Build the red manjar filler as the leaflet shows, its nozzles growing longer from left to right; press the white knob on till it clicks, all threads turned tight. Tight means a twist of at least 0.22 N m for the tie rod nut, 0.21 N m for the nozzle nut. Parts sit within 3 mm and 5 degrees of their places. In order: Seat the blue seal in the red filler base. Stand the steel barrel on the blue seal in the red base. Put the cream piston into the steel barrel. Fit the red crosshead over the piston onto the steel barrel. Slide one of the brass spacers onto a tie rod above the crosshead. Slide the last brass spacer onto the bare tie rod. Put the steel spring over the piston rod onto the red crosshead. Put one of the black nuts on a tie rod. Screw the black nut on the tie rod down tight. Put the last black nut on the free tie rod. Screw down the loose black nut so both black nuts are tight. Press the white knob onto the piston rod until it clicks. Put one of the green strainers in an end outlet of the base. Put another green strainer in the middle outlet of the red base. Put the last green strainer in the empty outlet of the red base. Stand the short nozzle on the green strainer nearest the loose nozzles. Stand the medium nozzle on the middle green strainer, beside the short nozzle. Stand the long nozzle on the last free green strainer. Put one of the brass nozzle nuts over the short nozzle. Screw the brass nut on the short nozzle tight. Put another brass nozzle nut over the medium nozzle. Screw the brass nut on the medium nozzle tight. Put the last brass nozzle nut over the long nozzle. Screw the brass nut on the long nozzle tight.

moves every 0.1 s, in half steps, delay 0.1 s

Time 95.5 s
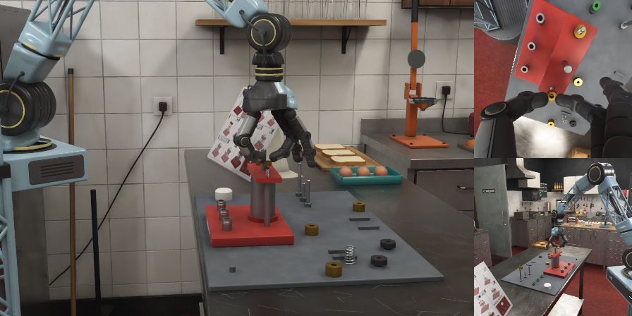C511 R519569584500600500590500544011t500480659i530595676m500514660r470594676e430434619

R500518500
R500518500
R500516500
R500514500
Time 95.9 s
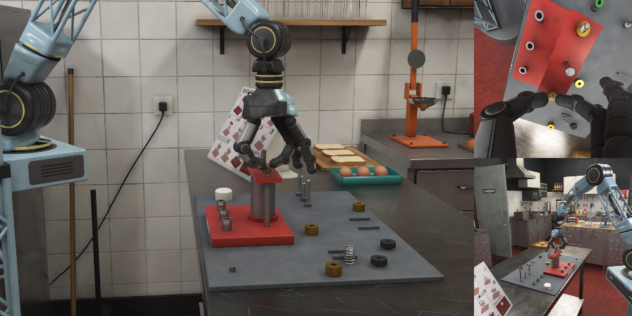C511 R519573584500600500590500544011t500480659i530595676m500514660r470594676e432436618

R500510500
hold
hold
hold
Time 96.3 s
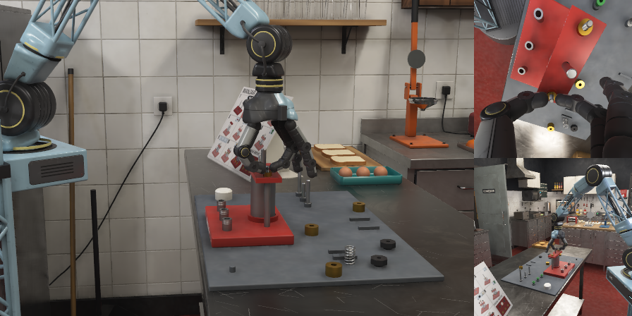C511 R520574584500600500590500544011t500480658i530595676m500514660r470594676e433436618

Rt500503498m500495498
Rt500501499m500498499
R498498501t500499500m500501500
hold
Rt500498500m500502500
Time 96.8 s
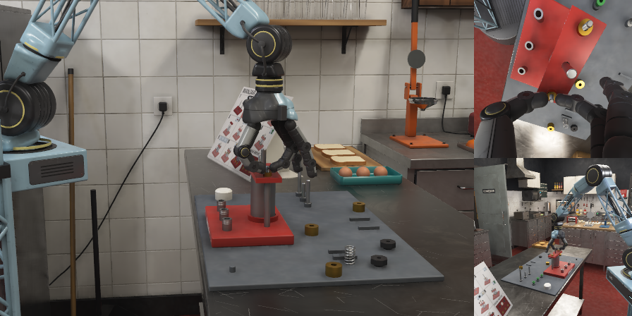C511 R519574584500600500590500544011t500480658i530595676m500514660r470594676e433436618

Rt500497500i500510495m500505500r500510495
Rt500494500i500517491m500508500r500519490
Rt500496500i500517490r500523486
Rt500498500i500516489
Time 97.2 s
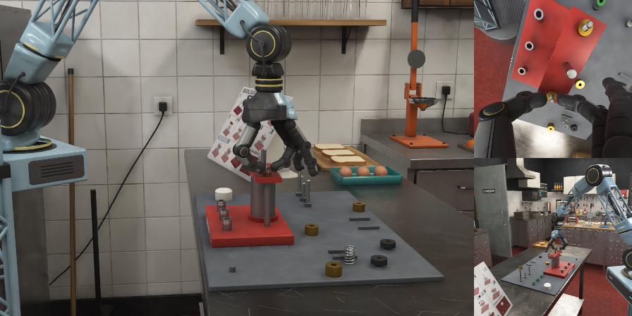C511 R519574584500600500590500544018t500477658i530603672m500518660r470603673e433436618

Ri500514489r500511491
Ri500511491r500508493
Ri500507494r500506495
R500498500i500504497
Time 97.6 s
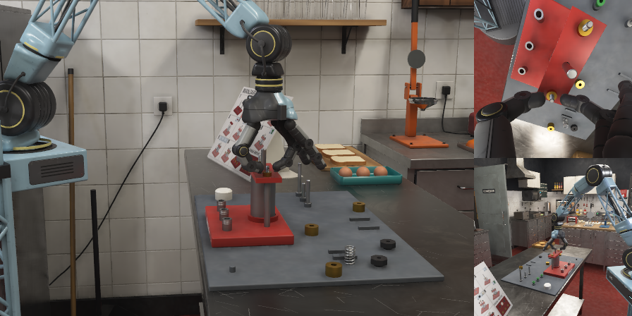C511 R519574584500600500590500544024t500475658i530621660m500522660r470621660e433436618

R500488500
R500476500
R500470500
R500472500
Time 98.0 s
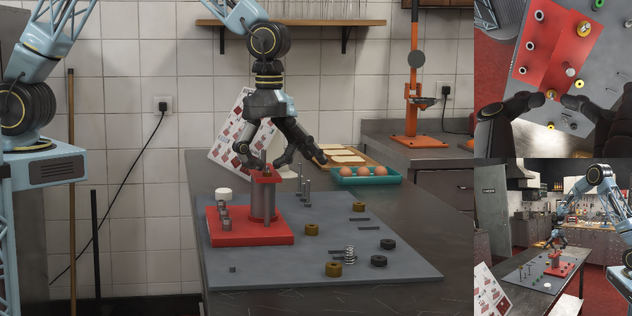C511 R519572584500600500590500544024t500475658i530625657m500523660r470624657e431435618

R500484500
hold
hold
hold
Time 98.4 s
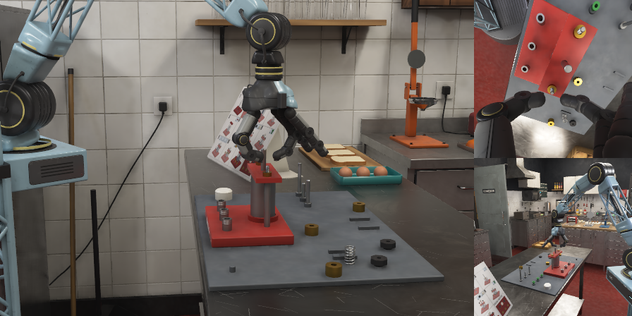C511 R519568584500600500590500544024t500475658i530625657m500523660r470624657e430434619

Rt500493507m500508507
Rt500474518m500529518
Rt500449520m500546519
Rt500446513m500553511
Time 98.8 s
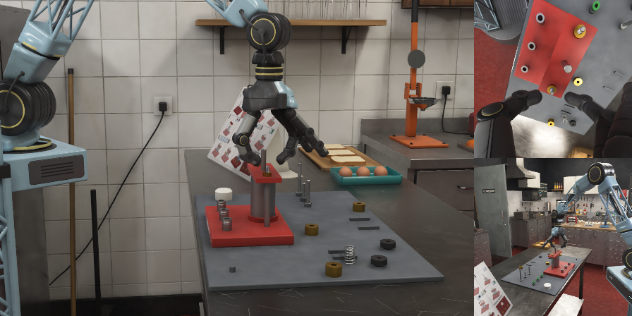C511 R519568584500600500590500544054t500462670i530625657m500539674r470624657e430434619

Rt500455501m500537502
Rt500474496m500525497
hold
hold
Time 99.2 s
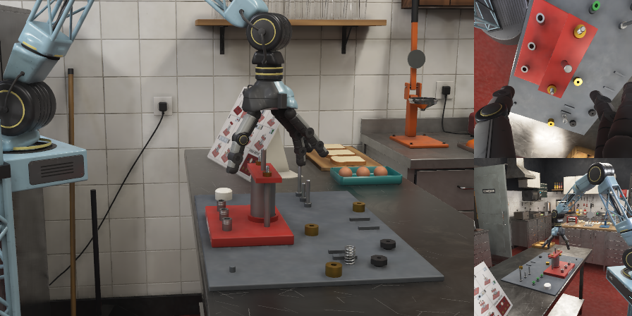C511 R519568584500600500590500544152t500410677i530625657m500587679r470624657e430434619

R500488500t500500499m500499499
R502478499t500504500m500494500
R513474487t500507500m500491500
R526480472t500509500m500490500
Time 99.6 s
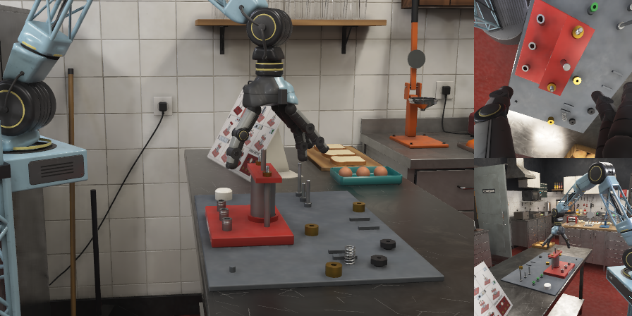C511 R520565584500600500590500544151t500411676i530625657m500586678r470624657e429434619

R545504453500502500500t500511500m500490500
R558530440t500509499m500490499
R564544434500502500500t500507499m500489499
R563544432500502500500t500506500m500489500
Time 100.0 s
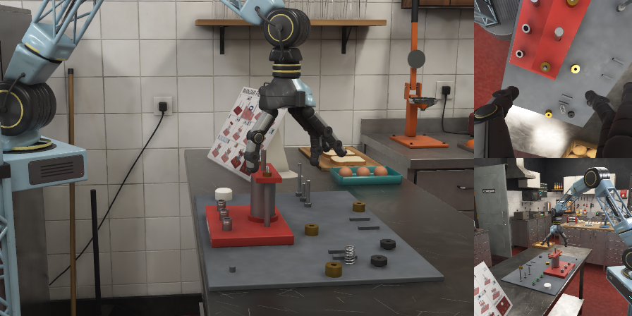C511 R530568573500600500590500543126t500423676i530625657m500572678r470624657e436439615

R561540432499504498500t500506500m500489500
R562540434t500507500m500489501
R562542434499502498500t500508499m500488500
R562544434499502498500t500509499m500488500
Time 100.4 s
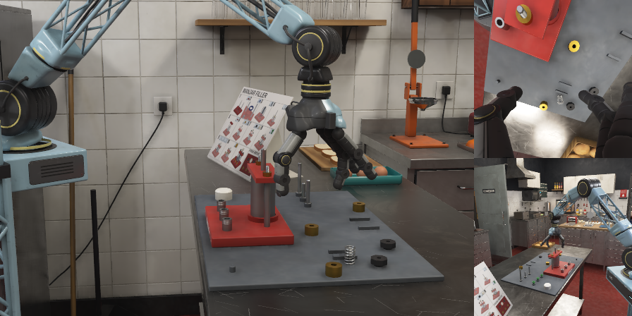C511 R543576559499600500591500541106t500430676i530625657m500559678r470624657e451451606

R562542434t500509500m500488500
R559544437499502498500t500509500m500489500
R543552453t500509500m500489500
R526560472497502499500t500510500m500488500
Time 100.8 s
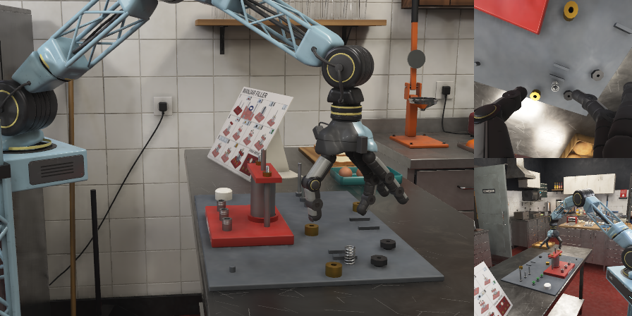C511 R556586545499600501592500540083t500439676i530625657m500546678r470624657e463467597

R511548488t500510500m500488500
R503532497t500510500m500489500
R500514500t500510500m500495500
Rt500511500m500496500
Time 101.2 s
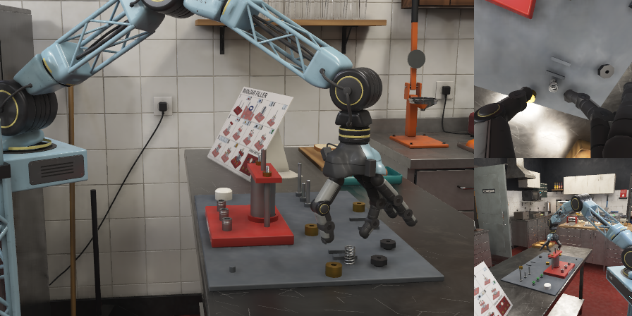C511 R558595543499600500592501539059t500450676i530625657m500532678r470624657e467475594

Rt500512500
Rt500512500
Rt500504500m500499500
Rt500507498i500497503m500487496r500498502
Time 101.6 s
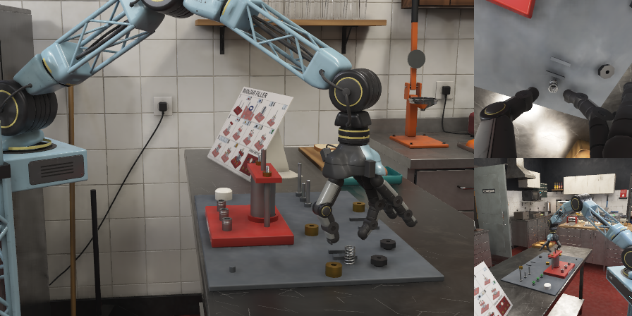C511 R558595543500600500592500539044t500462676i530625657m500530678r470624657e467475594

R500502500t500502500i500500499m500499500r500500499
R500510500t500505500m500502500
R502520499t500504500i500500499m500499500r500500499
R502532499t500511497i500499501m500485495r500496503
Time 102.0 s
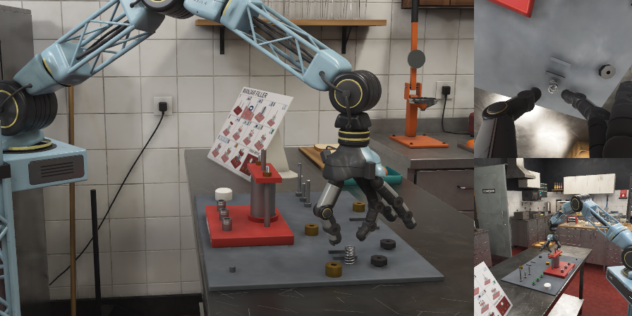C511 R558597543500600500592500539038t500466676i530621660m500527677r470623658e468476594

R502538499t500501500i500504496m500502501r500501500
R500532500r500501500
R500518500t500497502i500505496m500511503r500503498
R500506500i500503497
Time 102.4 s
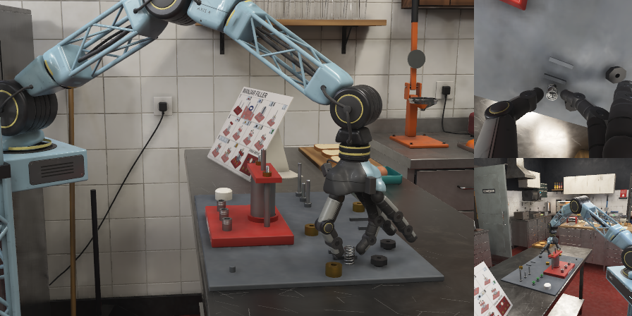C511 R559604542499600500592501539034t500469675i530620661m500526678r470624657e470479593

Ri500505496
hold
hold
Rt500504500m500496500
Rt500506500m500495500
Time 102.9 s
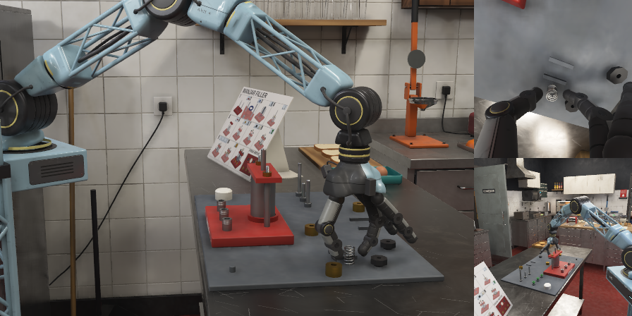C511 R559604542500600500592500539037t500468676i530625657m500529678r470625657e470480593

Rm500495500
Rt500506500m500495500
Rt500506500m500495500
Rt500506500m500495500
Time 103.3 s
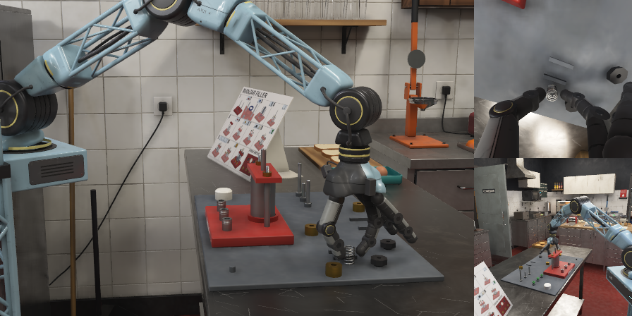C511 R559604542500600500592500539025t500475676i530625657m500523678r470625657e470480593

Rt500506500m500495500
Rt500506500m500495500
Rt500502499m500497499
Rt500504498i500497503m500493497r500496504
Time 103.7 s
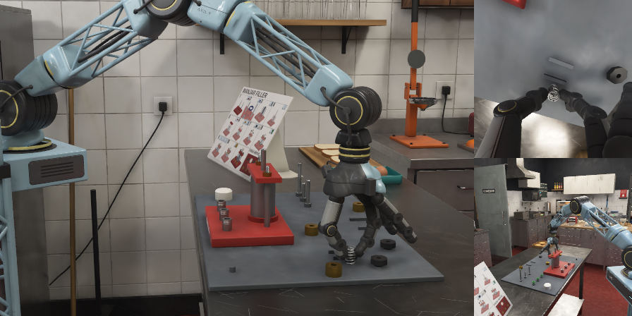C511 R559604542500600500592500539017t500480677i530625657m500520679r470625657e470480593

Rt500505497i500493506m500490496r500493506
Ri500493506r500493506
R500494500t500506498i500492506r500492506
R500482500i500492506r500492506
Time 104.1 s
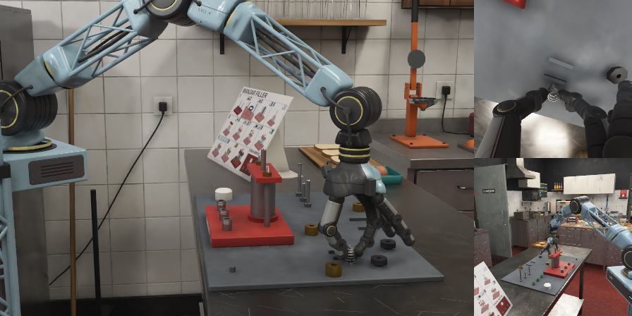C511 R559604542500600500592500539016t500480676i530619662m500519678r470619662e470480593

R496466506i500492506r500492506
R489446517i500492505r500492505
R475434532i500492505m500490497r500492505
R461434552500498500500i500493504r500492505
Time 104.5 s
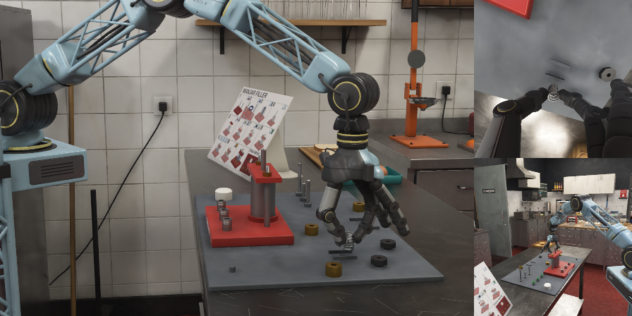C511 R557596545500600500592500539016t500480676i530609669m500519678r470609669e468475594

R452434563i500492505r500492505
R451434568
R451434566501498502500
R451436568
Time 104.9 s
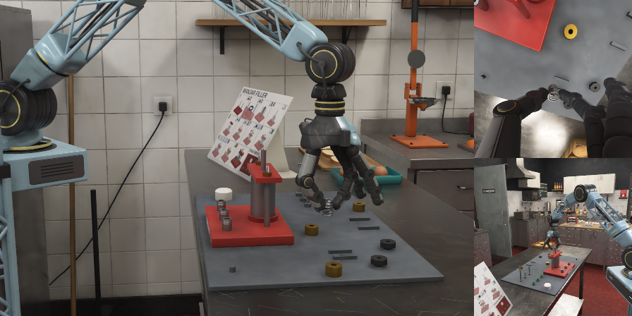C511 R547582558501600499592500540016t500480676i530601674m500519678r470601674e457459603

R449436568503498501500
R450434570
R451434568501498502500
R451434568
